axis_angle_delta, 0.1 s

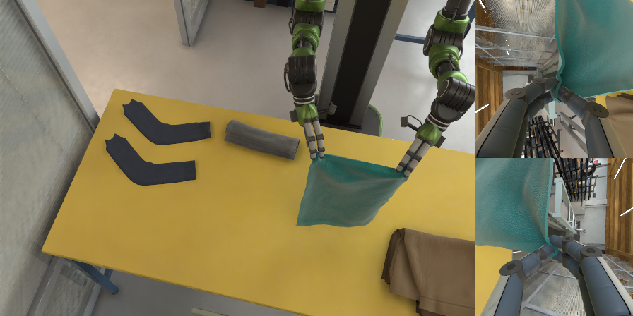R 691 -110 1217, 86 41 -31, 28 12 95, 0, tips 0 -7 145, 12 2 147, -12 1 147. L 691 127 1218, 86 -41 -30, -28 12 -95, 0, tips 0 8 146, 12 -3 147, -12 -3 147. Base. Camera 1324 -147 2328, -45 -14 -88, -23 97 -3

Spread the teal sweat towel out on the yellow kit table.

right position: 0.0 0.0 0.0; rotation: -0.58 -0.76 -0.29 0.1; thumb: 0.0 2.1 -1.2; index: 0.0 -1.7 -0.9; middle: 0.0 -1.7 -0.9
left position: 0.0 0.0 -0.1; thumb: 0.0 -2.3 -1.2; index: 0.0 1.7 -0.9; middle: 0.0 1.8 -0.9
base: 0.0 0.0 0.0
